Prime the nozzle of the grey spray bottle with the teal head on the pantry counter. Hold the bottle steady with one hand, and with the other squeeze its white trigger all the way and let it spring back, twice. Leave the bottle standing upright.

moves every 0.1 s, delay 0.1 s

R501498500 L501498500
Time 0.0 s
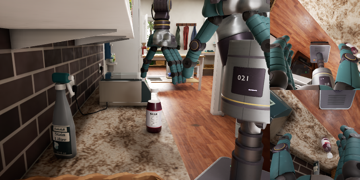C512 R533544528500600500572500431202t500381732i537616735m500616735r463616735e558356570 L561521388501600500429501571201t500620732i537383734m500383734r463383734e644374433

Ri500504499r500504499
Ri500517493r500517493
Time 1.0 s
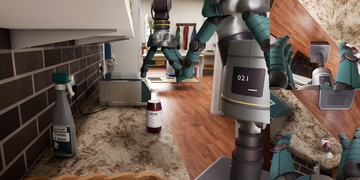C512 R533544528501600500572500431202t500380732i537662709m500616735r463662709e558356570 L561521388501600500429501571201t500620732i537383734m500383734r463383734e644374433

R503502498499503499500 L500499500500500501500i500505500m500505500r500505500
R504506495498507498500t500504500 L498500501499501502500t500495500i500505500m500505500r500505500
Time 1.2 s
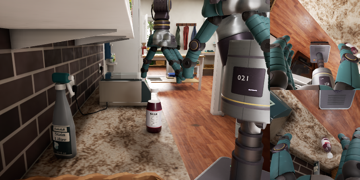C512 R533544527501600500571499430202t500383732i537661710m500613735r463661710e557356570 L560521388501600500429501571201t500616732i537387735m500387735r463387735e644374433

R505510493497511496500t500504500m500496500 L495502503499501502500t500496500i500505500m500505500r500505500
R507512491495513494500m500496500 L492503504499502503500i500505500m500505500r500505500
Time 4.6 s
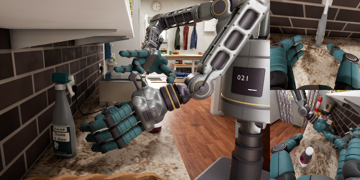C512 R520534474500523403406468493102t500433732i537659711m500563734r463659711e544466658 L468570417408539505502493600103t500566732i537435734m500435734r463435734e614443421

R465501476491511490500t500505500m500495500 L488506507498505510500t500495500i500505500m500505500r500505500
R463502475492510491500t500505500m500495500 L490503506498504509500t500495500i500505500m500505500r500505500
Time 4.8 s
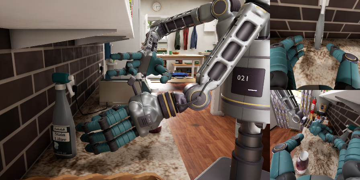C512 R512534469495518402403476501096t500436732i537659711m500560734r463659711e544476656 L465571419406532508507494600098t500564732i537438734m500438734r463438734e613451421

R462504475493509491500 L493502504498503508500t500495500i500505500m500505500r500505500
R461507475494509492500t500505499i500503497m500492499r500503497 L494500503498503507500t500499500i500501500m500501500r500501500
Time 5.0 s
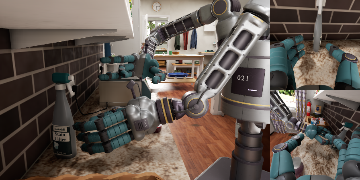C512 R503535463490513401402484508090t500439732i537659711m500557734r463659711e543486652 L462572420404526511511497599092t500561732i537441734m500441734r463441734e613458422

R461509475495509493500t500510499i500499501m500483498r500499501 L496500503499502506500t500493499i500503500m500503500r500503500
R463509475496508494500t500503500i500505495m500497500r500505495 L497500503500502505500t500498500
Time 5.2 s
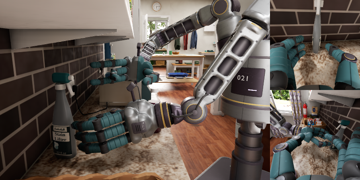C512 R494537458486510402401491514084t500441732i537658712m500553734r463658712e542494646 L461573421403522513513498599089t500560732i537442734m500442734r463442734e612463423

R466509477497507495500t500499500m500505501 L498499502499501504500t500494500i500503500m500503500r500503500
R473508482498505496500 L499498501t500501500i500501500m500501500r500501500
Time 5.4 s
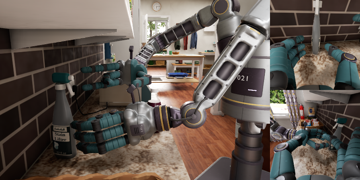C512 R486539452482508402402497518074t500445732i537658712m500548734r463658712e540500640 L460573422403519515515499599085t500557732i537444735m500444735r463444735e612467424

R483505488499504498500i500506494r500506494 L500498501500500501500
R493501493 L501498502500501501500
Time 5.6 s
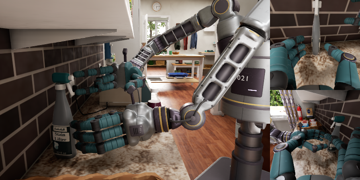C512 R480541449480507402402500520083t500443732i537658712m500554734r463658712e538503634 L459573422403518514515500599083t500556732i537444735m500444735r463444735e612468424

Rm500501500 L502498501
Ri500507494r500507494
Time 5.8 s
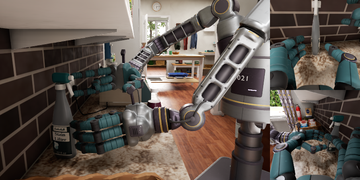C512 R479542447479507402402500521084t500442731i537658712m500555734r463658712e537505632 L459573422403518515516500599085t500558732i537444735m500444735r463444735e612469424

R501498500
R501498500500501500500
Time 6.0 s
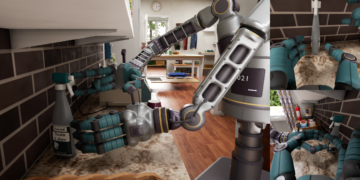C512 R479541447479507403402500521085t500442731i537660711m500555734r463660711e538506632 L459573422403517515516500599085t500558732i537444735m500444735r463444735e612469424

R501498500
L502497500
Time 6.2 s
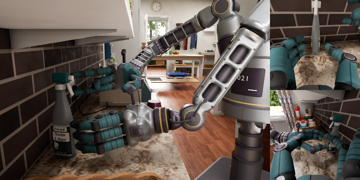C512 R479541447478507403402500522085t500442731i537664707m500555734r463664707e539507632 L459573422403518515516500599085t500558732i537444735m500444735r463444735e612469424

L502495500
hold
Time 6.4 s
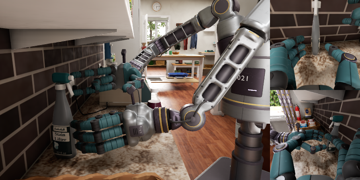C512 R479541447478507403402500522085t500442731i537664707m500555734r463664707e539507632 L459573422403517515515500599085t500558732i537444735m500444735r463444735e612469424

L502497501
hold
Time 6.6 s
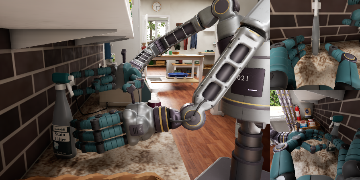C512 R479541447478507403402500522085t500442731i537664707m500555734r463664707e539507632 L459572422403518515515500599085t500558732i537444735m500444735r463444735e612469424

hold
L493501502
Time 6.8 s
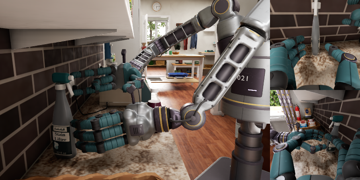C512 R479541447478507403402500522085t500442731i537664707m500555734r463664707e539507632 L460572422403518515515500599085t500558732i537444735m500444735r463444735e612469424

L484504505500499500500
L478505507
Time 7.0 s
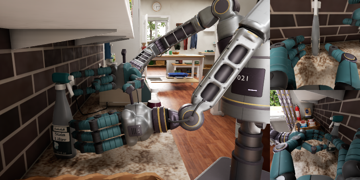C512 R479541447478507403403500522085t500442731i537664707m500555734r463664707e539507632 L457573423403517516516500599085t500558732i537444735m500444735r463444735e611470425

L477504505
L477503504
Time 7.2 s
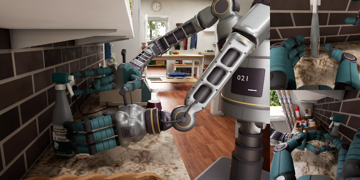C512 R478542447478507403403500522085t500442731i537664707m500555734r463664707e539507632 L452575424403517515516500599085t500558732i537444735m500444735r463444735e609474429

L478502504t500498500i500503500m500503500r500503500
L481501503500498500500t500497500i500502500m500502500r500502500
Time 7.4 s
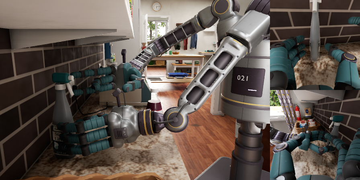C512 R479541447478507403402500522085t500442731i537664707m500555734r463664707e539507632 L446576425403517516516500599085t500558732i537444735m500444735r463444735e607479433

L484500503t500498500i500502500m500502500r500502500
L488499502t500495500i500505500m500505500r500505500
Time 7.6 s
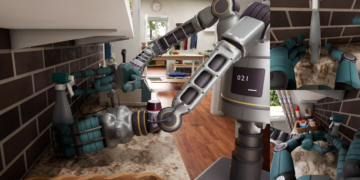C512 R479541447478507403403500522085t500442731i537664707m500555734r463664707e539507632 L442577426403517516516500599082t500557732i537446735m500446735r463446735e605484438

L492499501
Lt500495500i500505500m500505500r500505500
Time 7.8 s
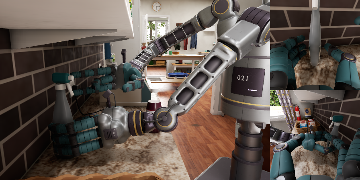C512 R478541447478507403403500522085t500442731i537664707m500555734r463664707e539507632 L439577426403518515515500599078t500555732i537448735m500448735r463448735e604487441

Lt500495500i500505500m500505500r500505500
Lt500495500i500505500m500505500r500505500
